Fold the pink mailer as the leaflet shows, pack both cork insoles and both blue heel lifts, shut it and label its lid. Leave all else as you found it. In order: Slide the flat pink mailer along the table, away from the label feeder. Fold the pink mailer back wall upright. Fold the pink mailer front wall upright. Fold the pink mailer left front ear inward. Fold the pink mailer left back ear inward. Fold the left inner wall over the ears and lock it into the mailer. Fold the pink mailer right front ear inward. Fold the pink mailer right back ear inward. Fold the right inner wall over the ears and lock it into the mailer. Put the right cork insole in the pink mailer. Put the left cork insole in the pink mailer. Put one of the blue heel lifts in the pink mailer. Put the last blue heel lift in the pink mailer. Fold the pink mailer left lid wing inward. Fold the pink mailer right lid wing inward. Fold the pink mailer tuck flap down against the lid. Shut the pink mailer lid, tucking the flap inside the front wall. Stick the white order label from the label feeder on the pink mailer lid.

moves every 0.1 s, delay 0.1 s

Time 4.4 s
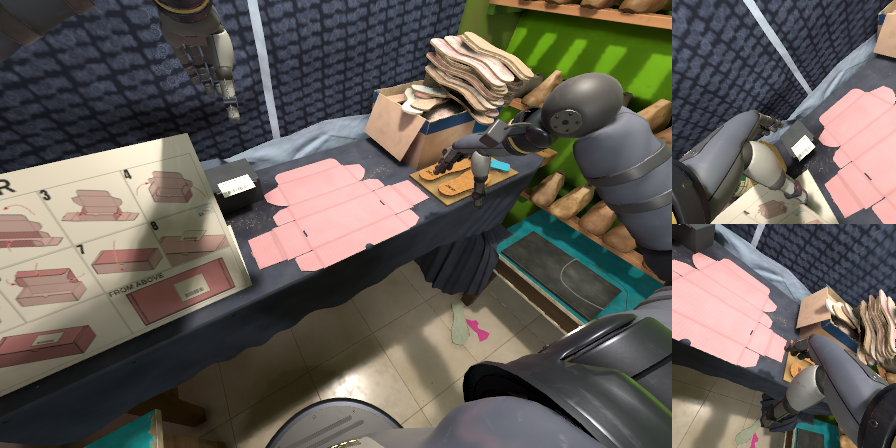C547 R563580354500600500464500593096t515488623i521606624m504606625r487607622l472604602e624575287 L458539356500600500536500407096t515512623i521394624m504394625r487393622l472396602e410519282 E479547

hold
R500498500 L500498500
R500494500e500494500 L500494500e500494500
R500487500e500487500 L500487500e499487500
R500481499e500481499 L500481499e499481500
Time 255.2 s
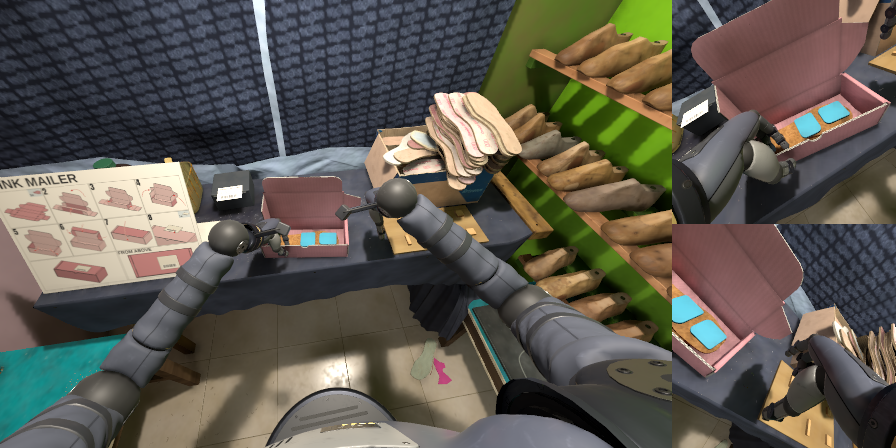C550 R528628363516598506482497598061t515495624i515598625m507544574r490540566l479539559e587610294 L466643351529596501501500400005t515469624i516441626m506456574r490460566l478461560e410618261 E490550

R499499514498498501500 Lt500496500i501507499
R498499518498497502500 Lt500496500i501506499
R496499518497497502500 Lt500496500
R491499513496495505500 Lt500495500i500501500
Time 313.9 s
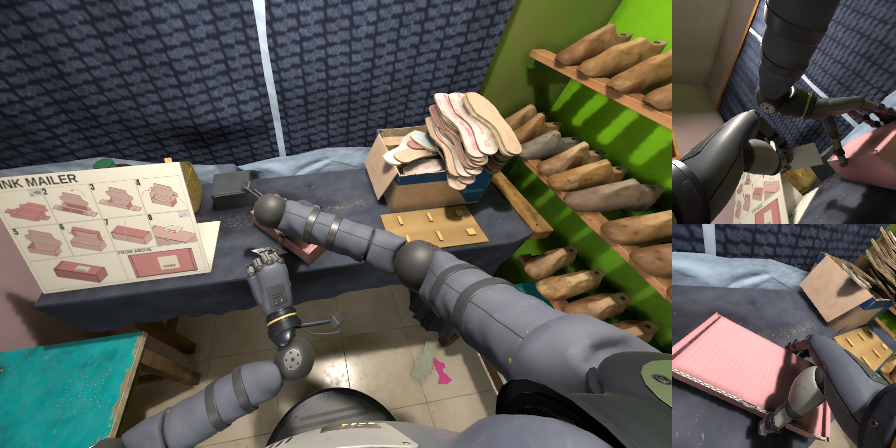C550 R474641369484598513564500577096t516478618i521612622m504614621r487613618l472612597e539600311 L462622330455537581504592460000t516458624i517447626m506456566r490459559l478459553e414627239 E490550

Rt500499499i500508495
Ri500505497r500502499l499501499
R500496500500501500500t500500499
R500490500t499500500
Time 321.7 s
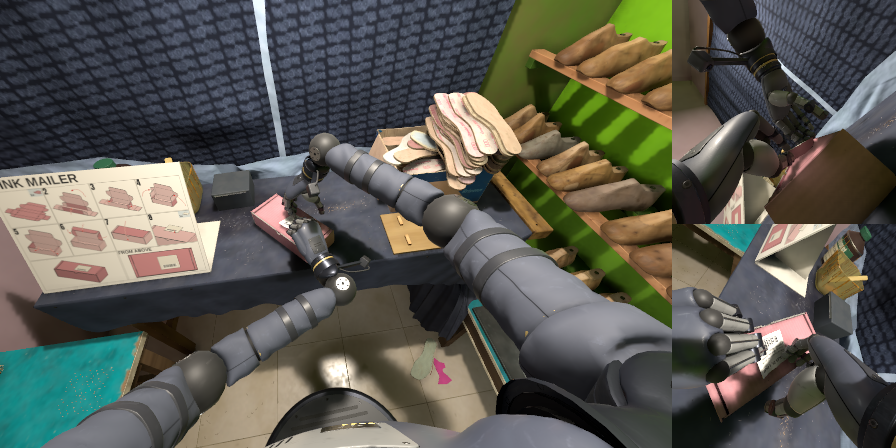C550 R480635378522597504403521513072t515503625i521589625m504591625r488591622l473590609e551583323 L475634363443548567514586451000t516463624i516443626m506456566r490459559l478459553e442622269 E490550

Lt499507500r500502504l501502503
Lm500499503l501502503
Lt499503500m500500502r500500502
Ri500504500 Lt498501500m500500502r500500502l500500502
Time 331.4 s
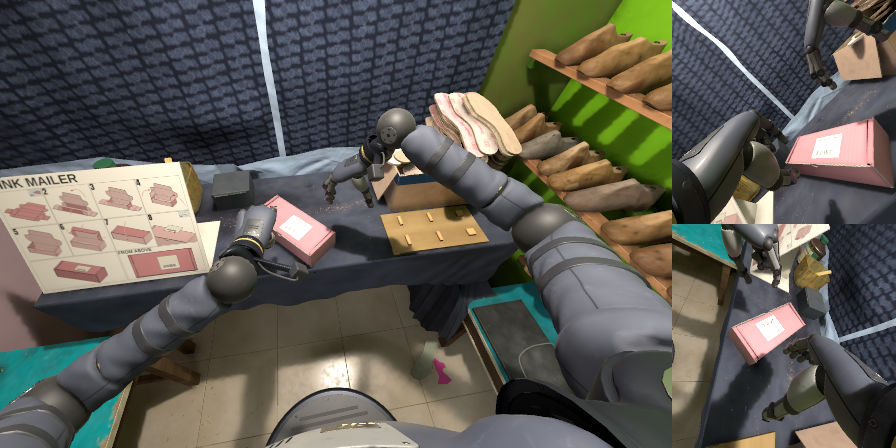C550 R512611365511599499407511536090t515494625i521599625m504599625r488600622l472599605e593581313 L459615346495585552487551415028t515484624i515424626m507456574r490460566l479461559e390607256 E490550

R513490488500516505500 L474493496493509499500
R509493491500511504500 L481495497494507499500
R505496494500507502500 L487497498496504499500
R502499497500504501500 L494499500
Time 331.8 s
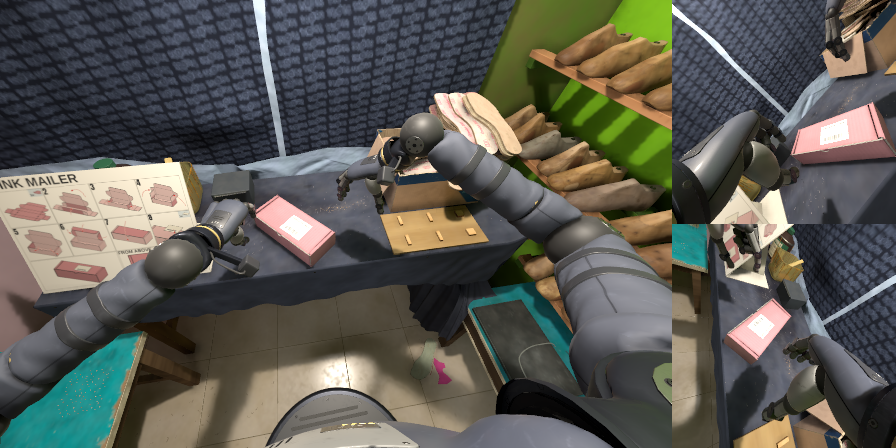C550 R516608360504600498415505553090t515494625i521599625m504599625r488600622l472599605e600582309 L449612344501590545478544413028t515483624i515424626m507456574r490460566l479461559e381598253 E490550

hold
R500500500 L500500500500501500500
hold
L500500500500500500500
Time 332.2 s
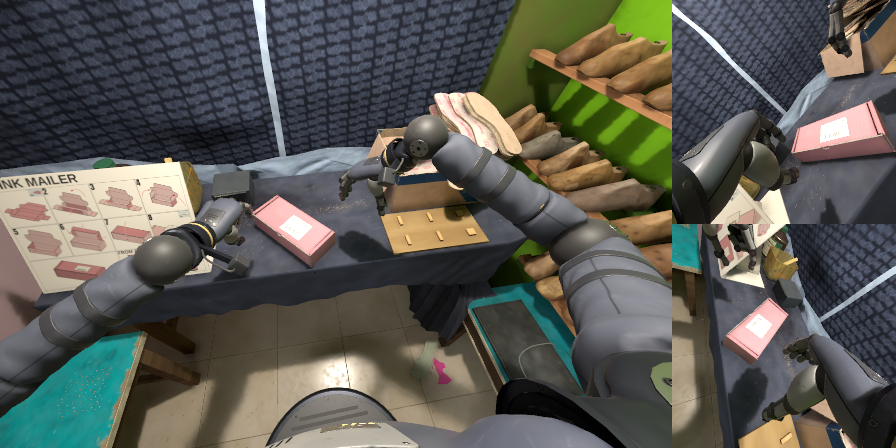C550 R517607359503600498417504556090t515494625i521599625m504599625r488600622l472599605e601582308 L448612344502590543476542413028t515483624i515424626m507456574r490460566l479461559e379596252 E490550

hold
hold
hold
hold
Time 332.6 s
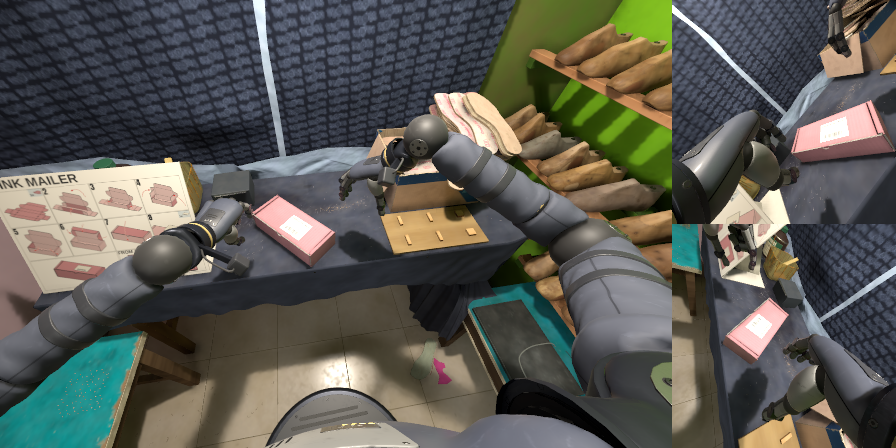C550 R517607359503600498417504556090t515494625i521599625m504599625r488600622l472599605e601582308 L448612344502590543476542413028t515483624i515424626m507456574r490460566l479461559e379596252 E490550

hold
hold
hold
hold
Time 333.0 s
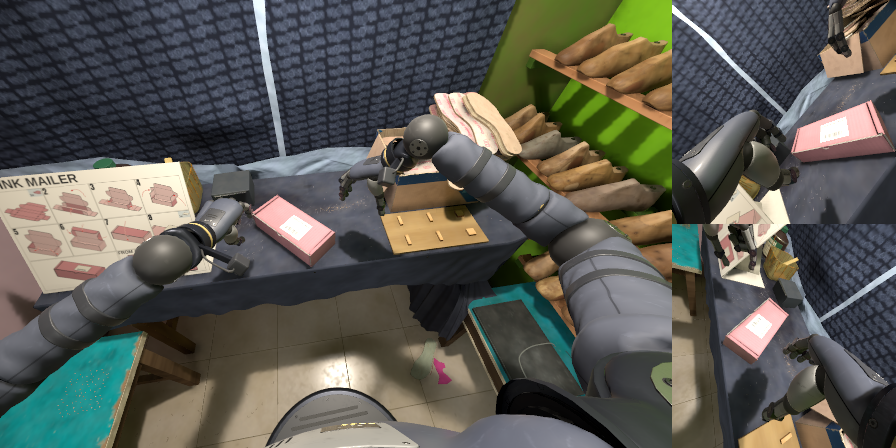C550 R517607359503600498417504556090t515494625i521599625m504599625r488600622l472599605e601582308 L448612344502590543476542413028t515483624i515424626m507456574r490460566l479461559e379596252 E490550

done
